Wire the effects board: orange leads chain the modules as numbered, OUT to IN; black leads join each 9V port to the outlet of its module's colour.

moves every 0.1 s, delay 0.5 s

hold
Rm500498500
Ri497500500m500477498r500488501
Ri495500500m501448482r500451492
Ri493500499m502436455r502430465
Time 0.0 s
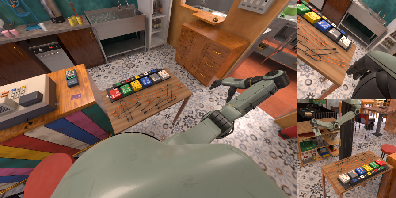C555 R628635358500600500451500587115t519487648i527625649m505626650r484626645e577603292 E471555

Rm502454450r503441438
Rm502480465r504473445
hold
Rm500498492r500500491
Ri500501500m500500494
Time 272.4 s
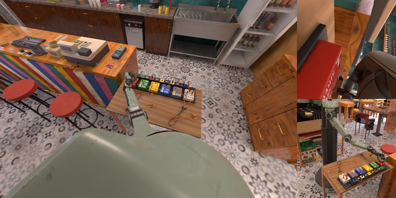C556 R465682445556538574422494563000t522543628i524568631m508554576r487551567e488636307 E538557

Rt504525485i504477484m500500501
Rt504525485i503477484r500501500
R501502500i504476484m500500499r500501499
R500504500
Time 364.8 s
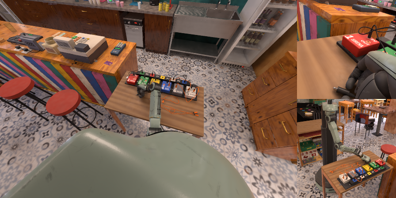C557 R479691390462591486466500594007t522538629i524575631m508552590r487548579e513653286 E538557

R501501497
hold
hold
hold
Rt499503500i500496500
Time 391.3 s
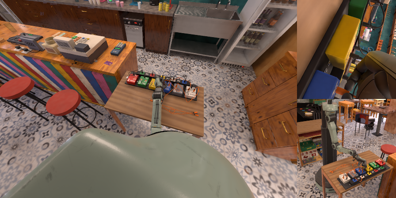C557 R541673414573535559438497578000t522543628i525567630m508553578r487549570e514658272 E538557

R501513499
R501514499
R501514499
hold
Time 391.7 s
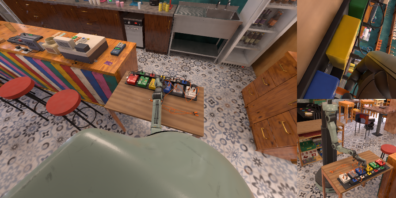C556 R541673414573535559438496578000t521544628i525567630m508554576r487551568e514658273 E538557

hold
R501510499t503512494i503487493
R501507499t501500500i500499500
R501504499t500499500i499500500
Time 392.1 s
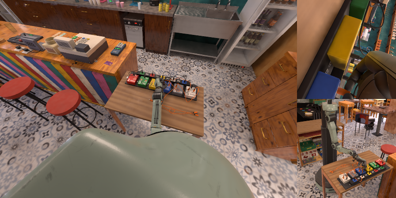C556 R541673415573534560438495578000t520544628i525567631m508554576r487552568e514658273 E538557

R501500499i498501499
Rt500499500i499501499
Rt500499500
R501499500t501494500i499505500m500500501r500500501
Rt501491501i498510500m500499506r500498505
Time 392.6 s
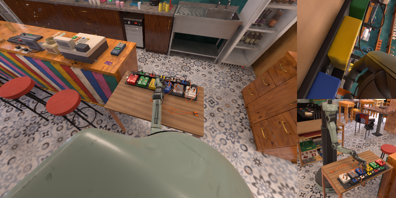C556 R541674414572535559438496578000t519543628i526568631m508554576r487552568e514658272 E538557

Rt502492501i498512499m500500507r500499506
Rt501496501i499506500m500500507r500499506
Rt501499500i500501500m500500507r500499506
Rt501500500m500499506r500498505
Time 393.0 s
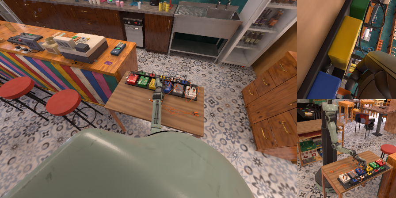C557 R541673414573535559438497578001t520542628i524570631m508554576r487552568e514658272 E538557

Rt501502500r500499504
R498498498t500504500i500496500m500500502
R495495497t501505498i501495498m500500499r499500500
R492489495498500502500t500499500i500499500m500500501r500500501
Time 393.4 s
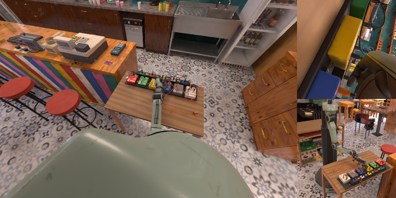C557 R542673414573535559438497578015t521533629i523581630m508553584r487550575e514658272 E538557

R490482493496501505500t500499500i500499500
R491473494493502509500t500507497i501492497m500500499r500500498
R492466495490503513500t500500501i500499500m500501500r500499500
R496469493487502517500t500502500i500498500r500499500
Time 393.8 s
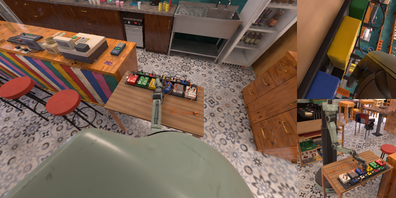C557 R541673413573535559438497578010t522536629i523578630m508552589r487549579e513658272 E538557

R500478490484500520500t500497502i499504502m500500501r500500501
R506491486483498522500
R511503482482497524500
R514511480481495524500
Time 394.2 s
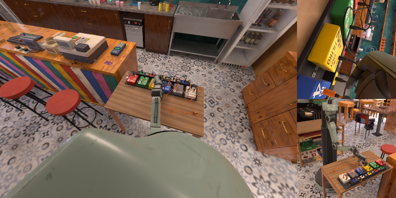C556 R537664410570547554440497580004t522540627i524572628m508552589r487549579e513658273 E538557

R515513480480494524500
R515514480480495524500
R515515481479495523500
R515515481479495522500
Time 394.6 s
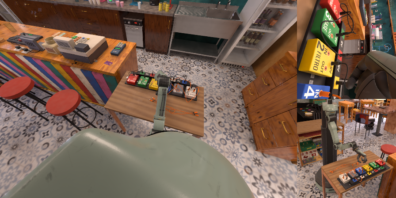C557 R537658404550576540440498580007t522537629i524575630m508552589r487548580e517654284 E538557

R515515481479495522500
R513514483480495520500
R512513485482496517500
R510512487485496514500
